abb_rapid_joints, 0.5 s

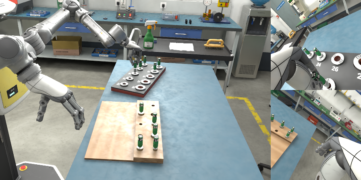R joints 51 94 -16 115 -91 87 -142, 495 -354 262, 0 0 -100, 100 0 0, 104, tips 9 -10 133, 25 112 135, 7 113 135, -11 113 131. L joints 105 100 -121 120 53 -58 92, 589 537 107, 4 3 -100, -80 -60 -5, 5, tips 16 -34 134, 17 -62 135, 7 -49 68, -11 -47 60. Torso joints 590. Base. Camera 795 -953 694, -12 88 -46, 99 15 3
T_ROB_R: MoveAbsJ [51.2,93.5,-15.6,114.8,-91.0,87.0,-141.6], vmax, fine, tool0;
T_ROB_R: g_MoveTo 103.7;
T_ROB_R: Set_thumb [8.8,-10.0,133.1];
T_ROB_R: Set_index [24.9,112.3,134.9];
T_ROB_R: Set_middle [6.5,112.7,135.3];
T_ROB_R: Set_ring [-11.4,113.1,131.3];
T_ROB_L: MoveAbsJ [105.3,99.7,-121.1,120.2,53.2,-58.2,92.0], vmax, fine, tool0;
T_ROB_L: g_MoveTo 5.0;
T_ROB_L: Set_thumb [15.9,-34.4,133.6];
T_ROB_L: Set_index [17.2,-62.2,135.1];
T_ROB_L: Set_middle [6.9,-48.9,68.0];
T_ROB_L: Set_ring [-10.7,-47.0,60.3];
Set_torso [589.5];
Set_base [0.0,0.0,0.0];

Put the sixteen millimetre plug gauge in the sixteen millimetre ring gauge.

T_ROB_L: MoveAbsJ [103.5,99.4,-121.4,119.9,51.7,-56.1,93.2], vmax, fine, tool0;
T_ROB_L: g_MoveTo 0.0;
T_ROB_L: Set_thumb [17.9,-53.2,126.8];
T_ROB_L: Set_index [20.2,-45.0,128.2];
T_ROB_L: Set_middle [6.8,-49.0,68.0];
Set_base [0.0,0.1,0.0];
